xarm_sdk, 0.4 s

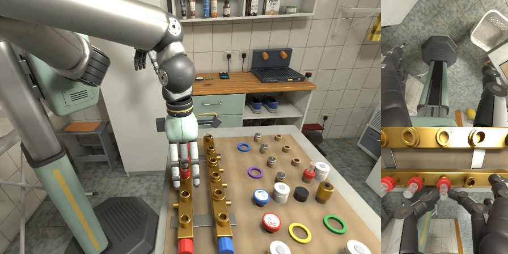R 129 -582 137, 0 0 -100, -64 -77 0, 10, tips 0 -16 145, 23 77 145, 0 12 146, -23 78 145. L 408 -46 239, 0 0 -100, 0 -100 0, 126, tips 0 76 145, 23 -74 147, 0 -74 147, -23 -74 147. Base. Camera -132 -881 482, 60 61 -52, 70 -71 -4
right.set_servo_cartesian([128.9, -581.6, 137.5, -179.8, -0.1, -40.0])
right.set_gripper_position(69)
right.move_thumb(0.0, -16.2, 144.5)
right.move_index(23.0, 77.4, 145.0)
right.move_middle(0.0, 11.8, 146.3)
right.move_ring(-23.0, 78.2, 144.8)
left.set_servo_cartesian([408.1, -46.5, 238.8, -179.9, 0.1, 0.0])
left.set_gripper_position(850)
left.move_thumb(0.0, 75.7, 144.9)
left.move_index(23.0, -74.1, 146.5)
left.move_middle(0.0, -74.1, 146.5)
left.move_ring(-23.0, -74.1, 146.5)
base.move(0.0, 0.0, 0.0)

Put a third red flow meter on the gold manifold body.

right.set_servo_cartesian([129.4, -581.7, 136.4, -179.8, 0.0, -91.3])
right.set_gripper_position(0)
right.move_thumb(0.0, -5.2, 140.5)
right.move_index(23.0, 77.5, 144.9)
right.move_middle(0.0, -3.7, 139.6)
right.move_ring(-23.0, 77.8, 145.0)
left.set_servo_cartesian([408.2, -46.9, 238.8, -179.8, 0.2, 0.0])
base.move(0.0, -0.2, 0.0)
